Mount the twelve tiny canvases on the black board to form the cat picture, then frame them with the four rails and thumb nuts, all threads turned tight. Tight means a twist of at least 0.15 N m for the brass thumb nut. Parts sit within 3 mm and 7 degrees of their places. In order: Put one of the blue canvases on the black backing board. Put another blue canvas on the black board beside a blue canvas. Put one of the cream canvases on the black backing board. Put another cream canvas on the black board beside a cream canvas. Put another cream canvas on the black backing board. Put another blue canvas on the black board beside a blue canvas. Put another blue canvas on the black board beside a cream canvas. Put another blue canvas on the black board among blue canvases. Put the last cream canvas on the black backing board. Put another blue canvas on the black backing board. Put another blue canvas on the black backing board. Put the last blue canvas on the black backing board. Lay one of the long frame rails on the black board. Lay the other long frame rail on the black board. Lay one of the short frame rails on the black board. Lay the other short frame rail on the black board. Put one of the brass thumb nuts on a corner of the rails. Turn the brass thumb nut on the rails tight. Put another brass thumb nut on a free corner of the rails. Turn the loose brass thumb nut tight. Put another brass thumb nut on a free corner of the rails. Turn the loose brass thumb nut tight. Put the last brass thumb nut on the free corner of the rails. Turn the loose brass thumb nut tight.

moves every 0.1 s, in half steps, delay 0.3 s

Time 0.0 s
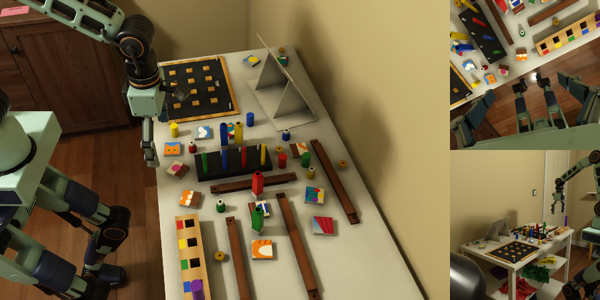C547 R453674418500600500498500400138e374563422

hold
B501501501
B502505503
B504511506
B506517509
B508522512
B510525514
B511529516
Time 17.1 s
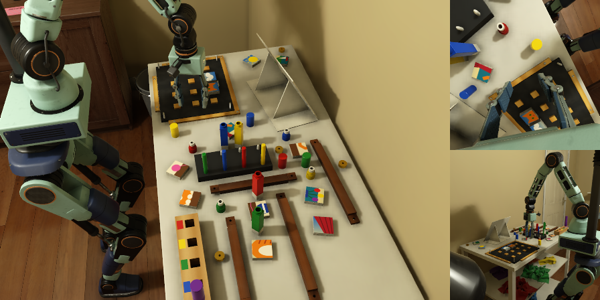C547 R463711497500600501401500517064e407573502

R481510386499520501500
R479514388497520500500
R483518400499518499500
R487522416500516500500
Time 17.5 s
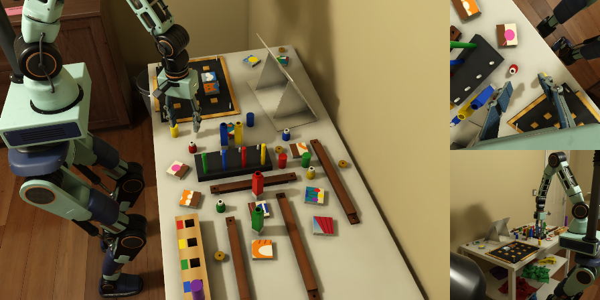C547 R459711471500600501405500531064e410572492

R492528447499510501500
R495528474497504500500
R499518490
hold
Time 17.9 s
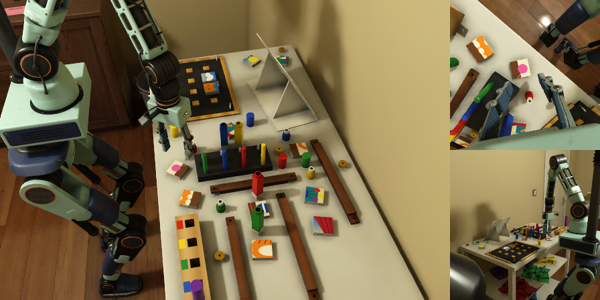C547 R455715449500600501410499544064e416574482

hold
hold
R500516500500502500500
R499532499500504500500
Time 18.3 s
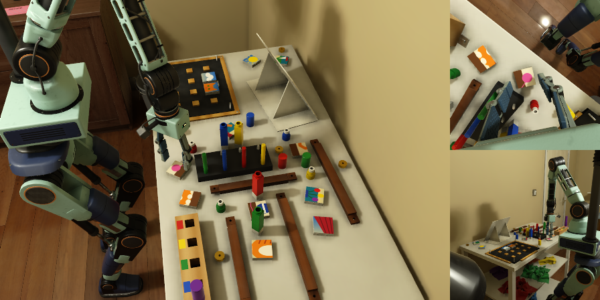C547 R454719445500600500411500546064e419576480

R499536499
R499528499500500500478
R500516500
hold
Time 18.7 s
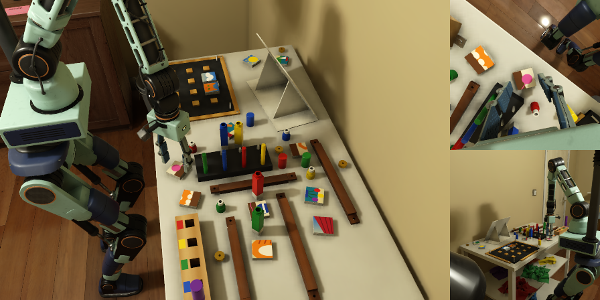C547 R454723445500600500412500547064e422578479

hold
R500500500
hold
R500500500500500500492
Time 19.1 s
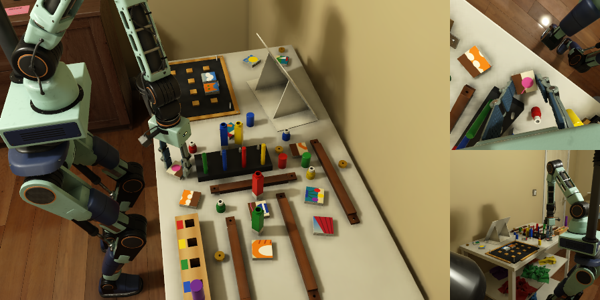C547 R454727445500600500412500547049e425580477

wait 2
R500478500
R500458506500496500500
R496452531500472500500
R491454561500444500500
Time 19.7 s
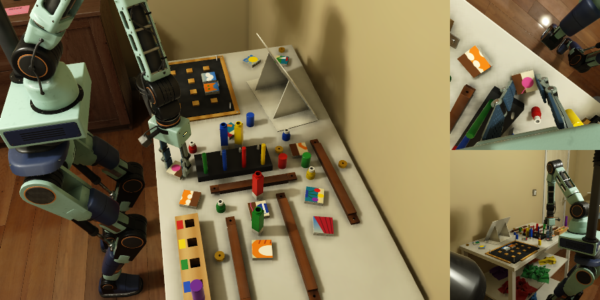C547 R454727445500600500412500547049e425580477

R488456586500422500500
R486460601501406501500
R486474607500400503500
R487488611501396501500
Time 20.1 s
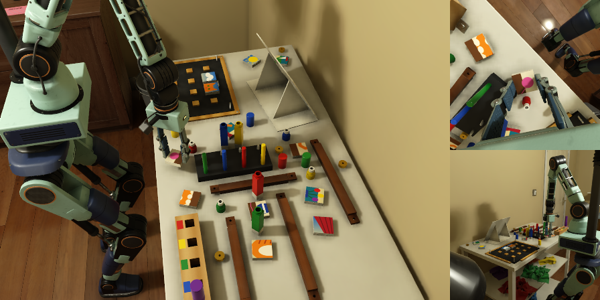C547 R453717452500600500404500527049e415574482

R485496616501394501500
R484496614501394501500
R484498614503394500500
R484500611503396500500
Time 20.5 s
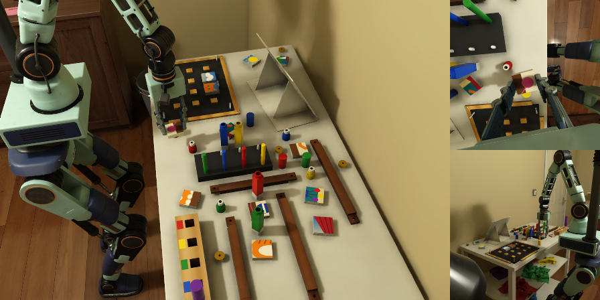C547 R450711475500600499411500454049e403568487

R486502613501396501500
R487502614501394501500
R487504611503396500500
R486504613503396500500
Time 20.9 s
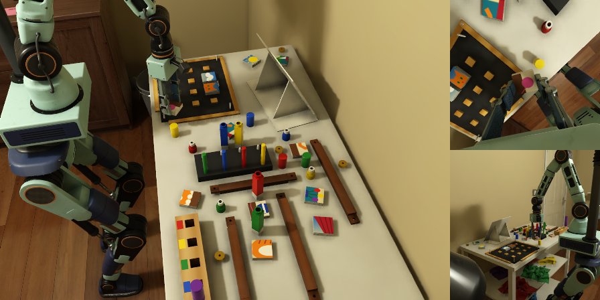C547 R447710500500600499472499404049e399567491

R486504613501396501500
R486506613501396501500
R486508613501394501500
R486512610503398500500
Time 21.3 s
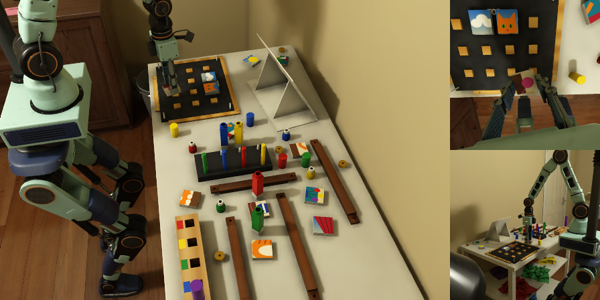C547 R443711526501600499551499414049e401569498

R487516600503406500500
R489520585503420500500
R493526556501448501500
R496528528500474500500
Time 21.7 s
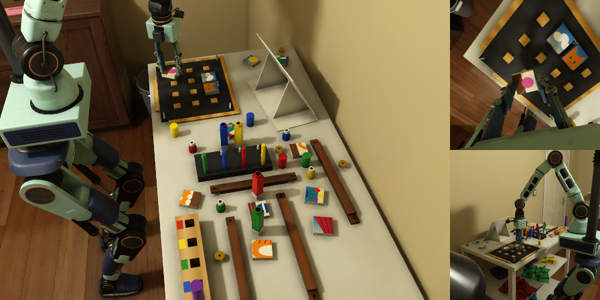C547 R440713550500600499597499476049e407574506

R498518510501490499500
hold
hold
hold
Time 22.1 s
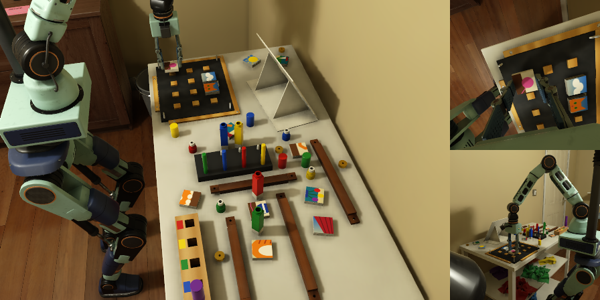C547 R438718563500600499598500518049e413581513

hold
hold
R500512500
R500522500
R500522503
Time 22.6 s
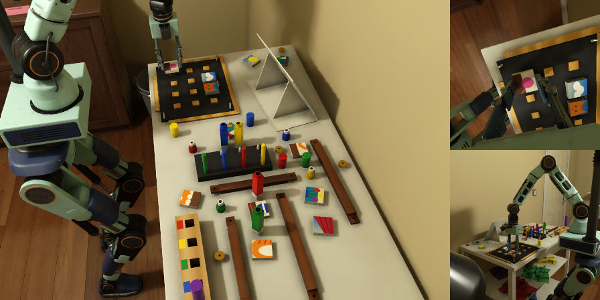C547 R438719564501600500598499519049e413581513

R500516500
R501512499
R500508500500502500510
R500506500500500500508
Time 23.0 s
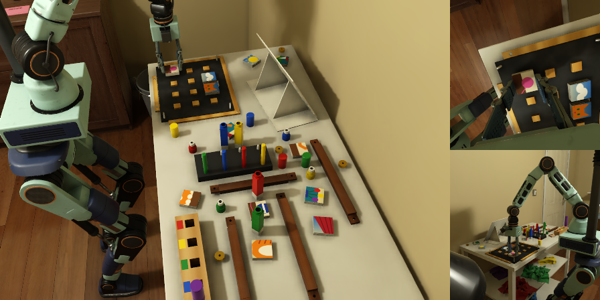C547 R438722564500600500598500519049e415583515

hold
R500502500500500500500
hold
hold
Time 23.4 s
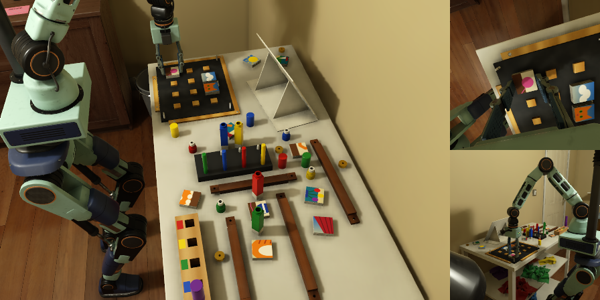C547 R438724564501600500598499519057e415584516

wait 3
R500480500
R502460496500500500507e481478482
R512450472
R527450444
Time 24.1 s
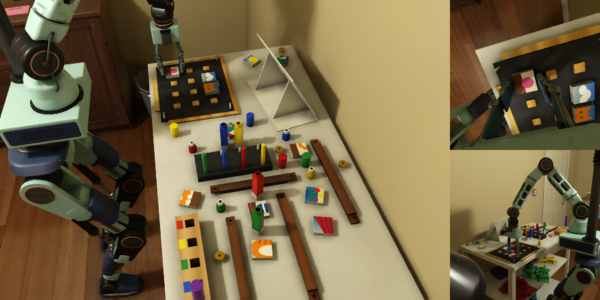C547 R438725564501600500598499519057e415584516

R541460415
R548470397
R553474390
R554474385
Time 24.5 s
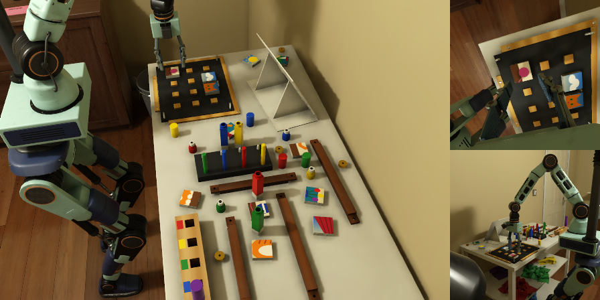C547 R441715558501600500598499518064e412578508

R553474387499500501500
R553474390
R553474387
R553474387
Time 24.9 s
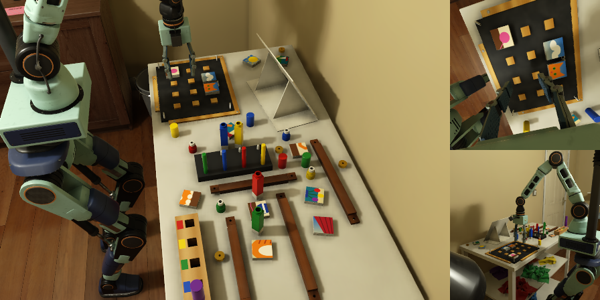C547 R452708534501600501598499519064e410572493

R554474388
R554474388
R553476390
R553476390
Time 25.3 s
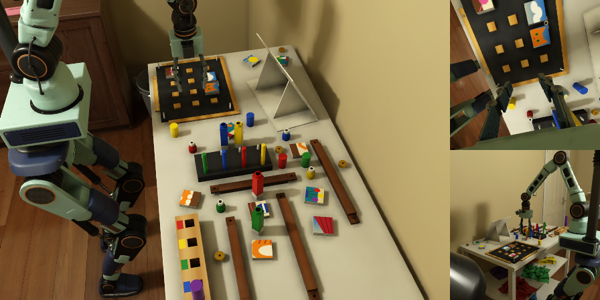C547 R464703509500600501598500519064e409570481

R554478388500502500500
R553480387
R554488385
R555496387
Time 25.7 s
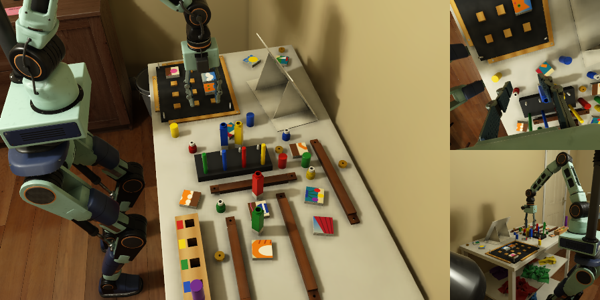C547 R476697484500600500598500519064e410571472

R557498386
R554498385
R554498385
R554500385
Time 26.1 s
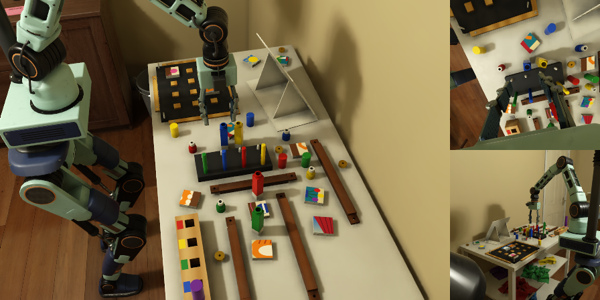C547 R488694459500600501598500518064e415575462

R554502385
R553512390
R544544409
R535576429
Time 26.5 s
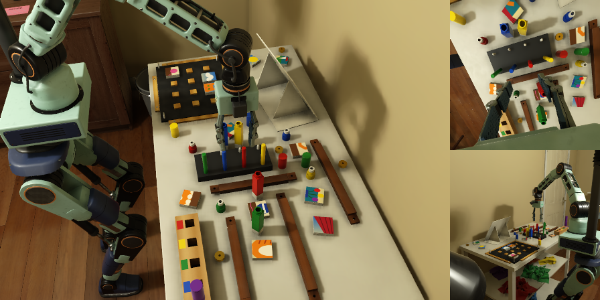C547 R500693434499600501598500518064e423585451

R527592453
R518588469
R510570482
R506548492
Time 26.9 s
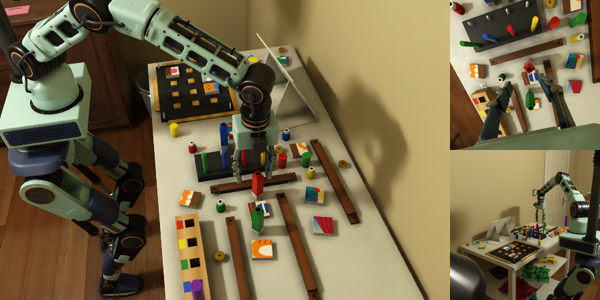C547 R510702413499600501598501518064e433600440

R503526497
hold
hold
R499500501
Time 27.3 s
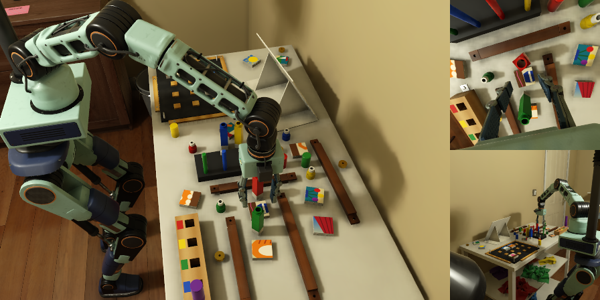C547 R512718408500600501598500518064e438611436

R499504501
R499516501
R497530500
R500534500
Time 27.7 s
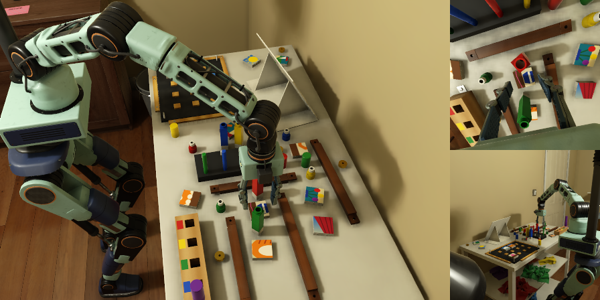C547 R513719408500600500598500518064e438611436

R500528500499500501478
R500516500
R500506500
hold
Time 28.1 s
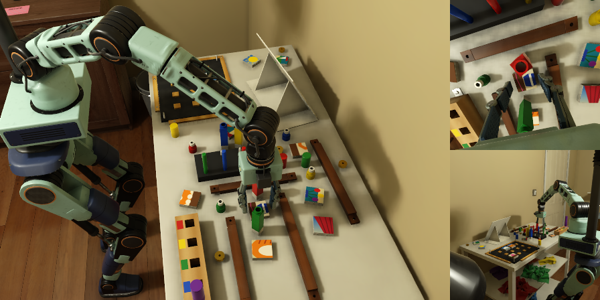C547 R512724408500600500598500518064e439614436

hold
R501480501
R501456501501500499492
R497430500
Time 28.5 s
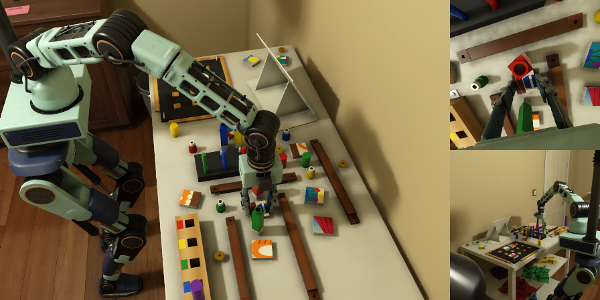C547 R512726408499600500598501518049e440615436

R493416498500500500500
R492398497
R484390501
R454414521
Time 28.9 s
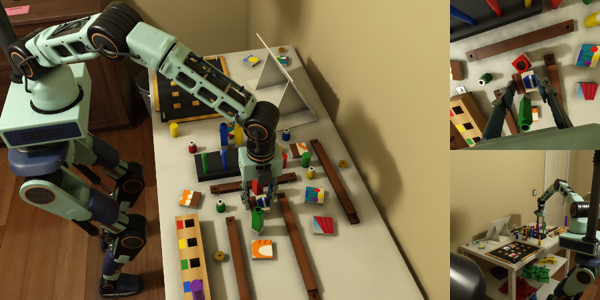C547 R512718409500600500598500518049e437610436

R425448546
R417474573
R424488591
R431496604
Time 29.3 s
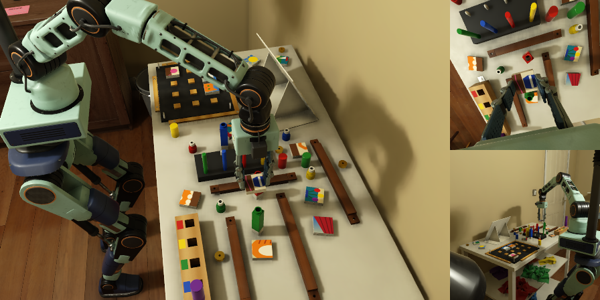C547 R507696410500600500598500518049e429596440

R436496607500498503500
R442500610
R446508612
R449518612
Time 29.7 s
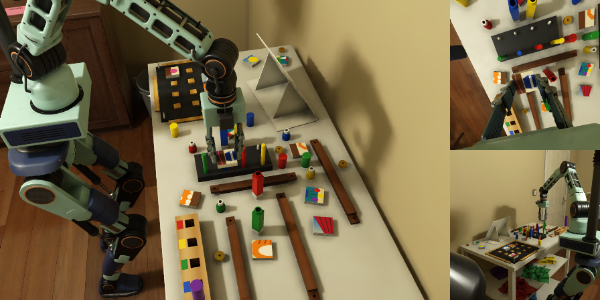C547 R490693429501600499598499518049e416579450

R450524610
R452526609
R453528610
R454526612
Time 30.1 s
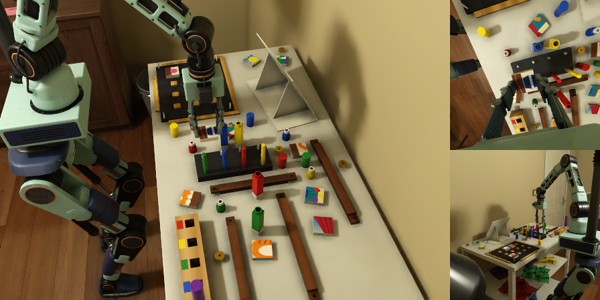C547 R477694453500600499598500519049e408571461

R456524613
R457522612
R456524613
R457522615
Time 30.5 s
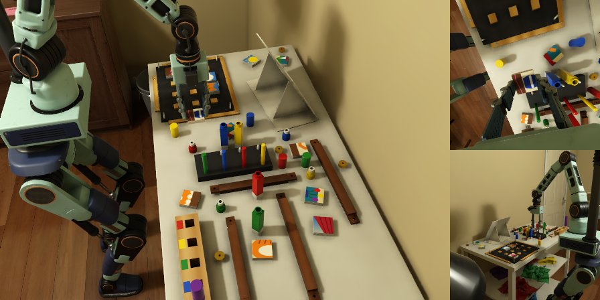C547 R466700478500600499598500519049e405568470

R460520615
R459520613
R459520613
R459522616
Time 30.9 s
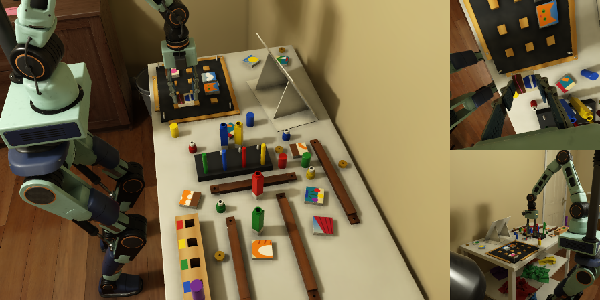C547 R457705503500600499598500519049e405568479

R461522614
R466528601
R472532581
R483532555
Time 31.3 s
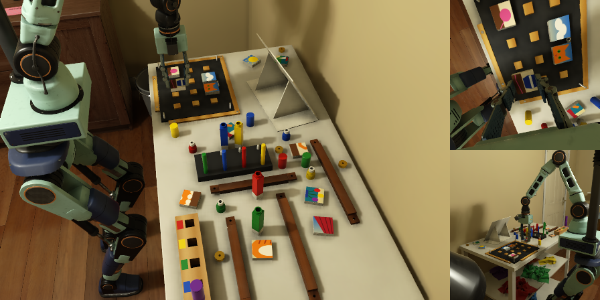C547 R447710528500600499598500519049e409571491

R492528529
R497518508500498500500
hold
hold
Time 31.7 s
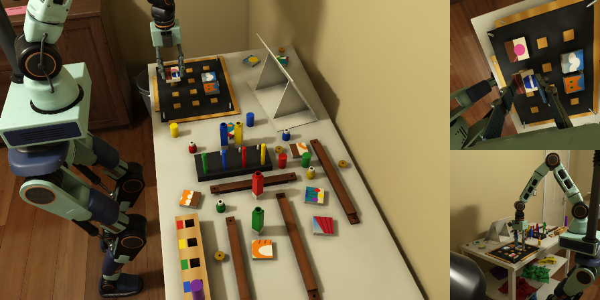C547 R441717547499600499598501519049e413576503

hold
R501500501
R501506501
R501516501500502500500
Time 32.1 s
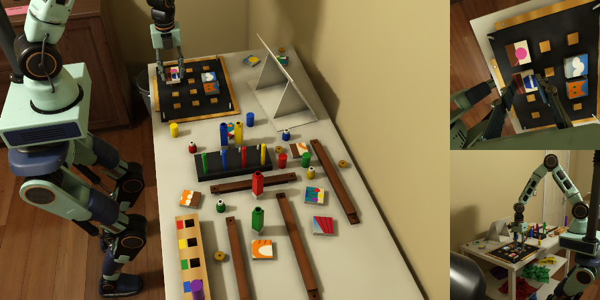C547 R441719548499600499598501519049e414578505

R501522501501502499500
R500520500
R500514500
R500510500
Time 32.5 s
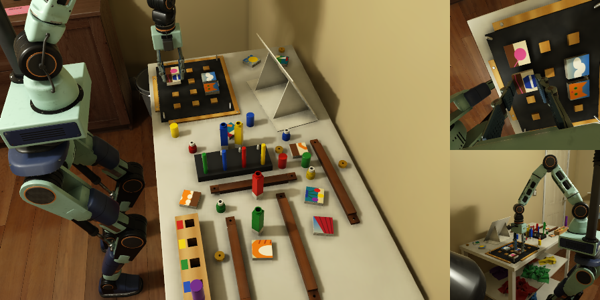C547 R441721548500600499598501519049e415579506

R500506500500500500510
R500504500500500500508
hold
hold
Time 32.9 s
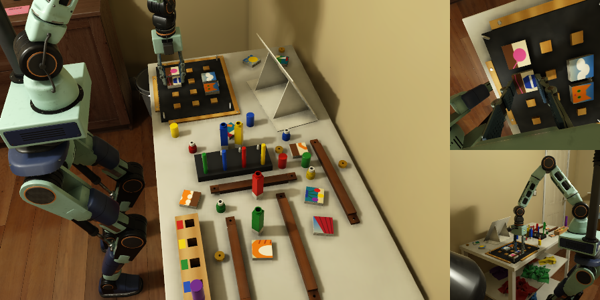C547 R441724548500600500598500519049e416580507

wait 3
R500480500
R503462494
R514460468
R530466441499500501500
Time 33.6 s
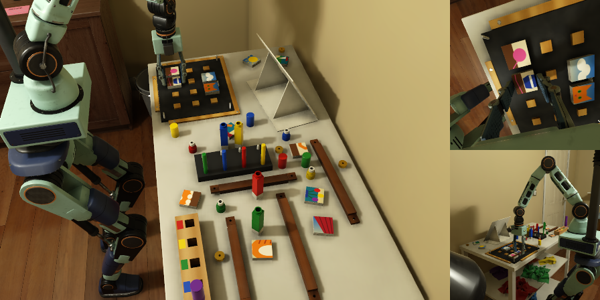C547 R441725548500600500598500519057e417581508

R546472415496502501500
R558476398
R564476396497500500500
R568476400496500498500
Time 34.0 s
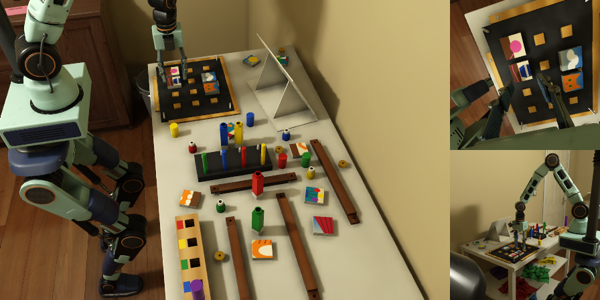C547 R444716542500600499598500519057e414576500

R572476404496502498500
R578476407496502498500
R585476409494502500500
R586478413
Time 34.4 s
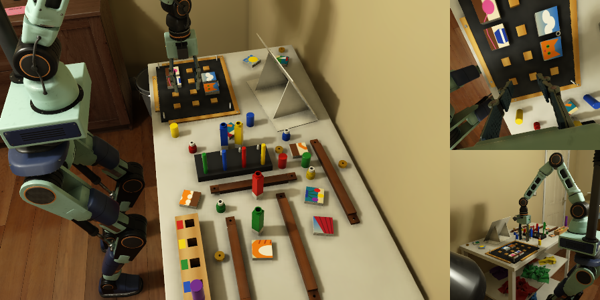C547 R458711519500600497598500518057e414573487

R590476420496500498500
R594474422494500497500
R600476428494502497500
R601478432496502498500
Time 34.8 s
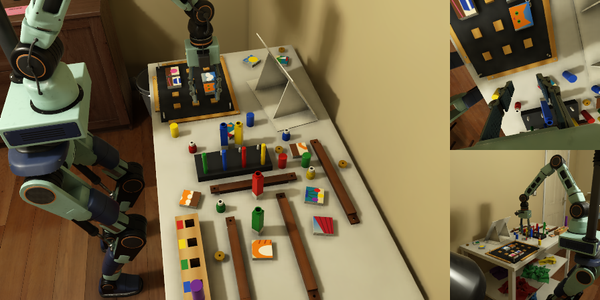C547 R477706499500600495599501517057e418575478

R605484436496502498500
R609494441
R612504447494500497500
R612514452
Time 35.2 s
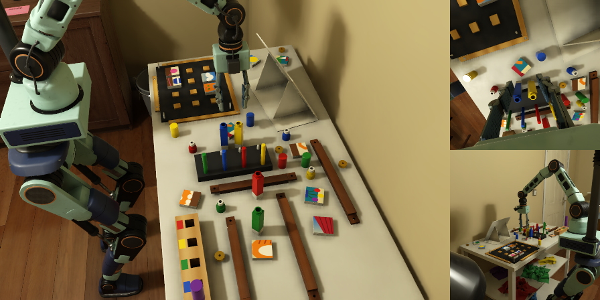C547 R498700483500600492599501516057e426582473

R609538461496500496500
R603560466
R590566476497502497500
R574560482
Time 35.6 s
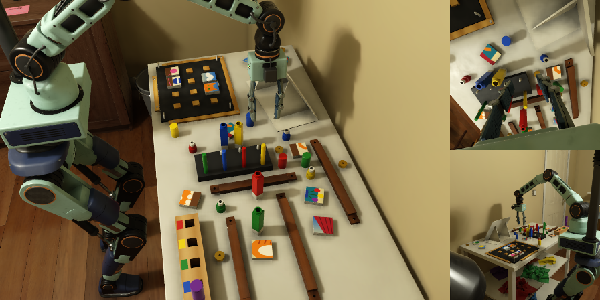C547 R522700471500599489599501515057e441598469

R550552489497500497500
R527542497
R513520502
hold
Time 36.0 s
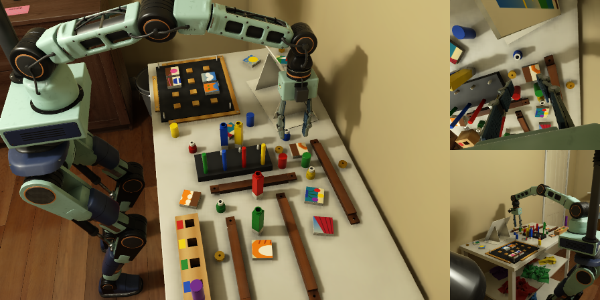C547 R541713465500599488599501514057e455626471

hold
hold
R500518500499500499500
R501536499
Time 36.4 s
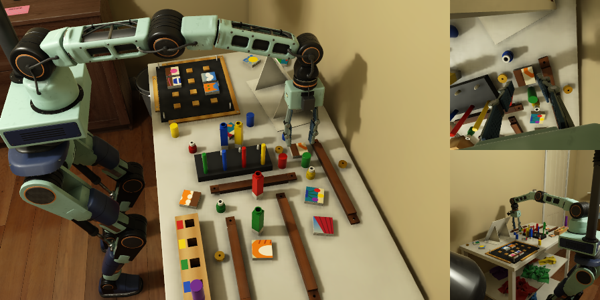C547 R545719464501599487599501514057e457635472

R503538500
R501530501
R500516500
hold
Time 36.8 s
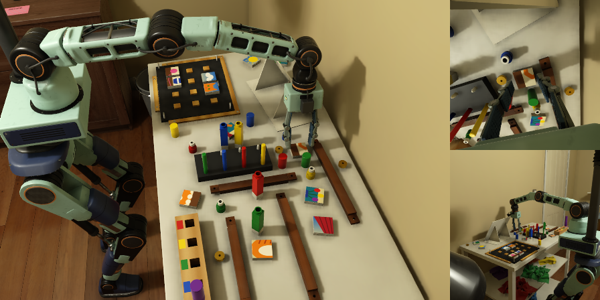C547 R545722464502599486599500514057e457636472

hold
hold
R500498500
R500498500500500500485
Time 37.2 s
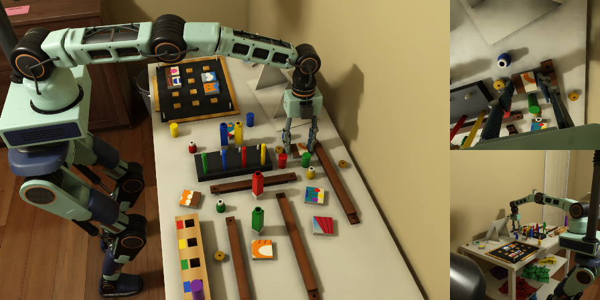C547 R545727464502599486599500514057e458639472

hold
hold
hold
hold
R500500500500498500492
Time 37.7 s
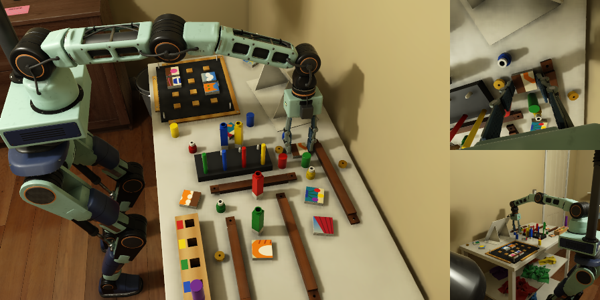C547 R545726464502599486599500514049e458638472

hold
hold
R500478500
R497454503
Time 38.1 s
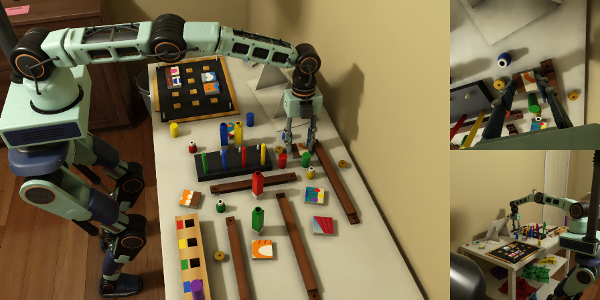C547 R545726464502599486599500515049e458638472

R483436508
R467428517
R443428532
R420440543
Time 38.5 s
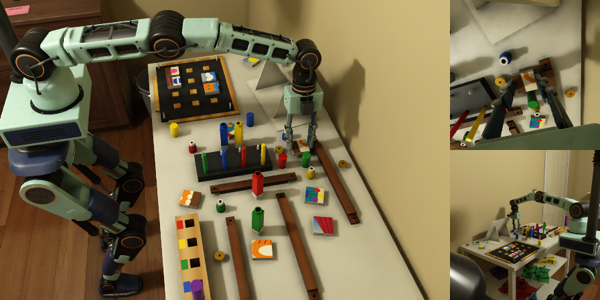C547 R545721464502599486599500515049e457634472

R401468552
R391496559
R388512562
R387514561501498504500
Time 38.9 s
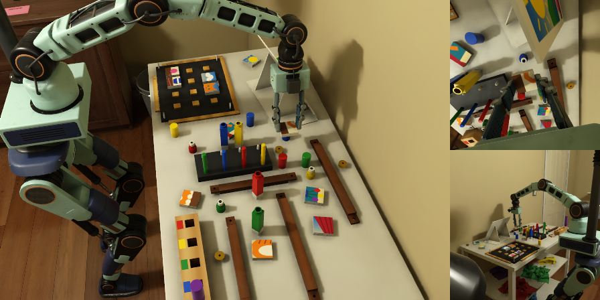C547 R533707470503599486599499515049e448609472

R385512562
R389510561501498501500
R388512562
R387512561
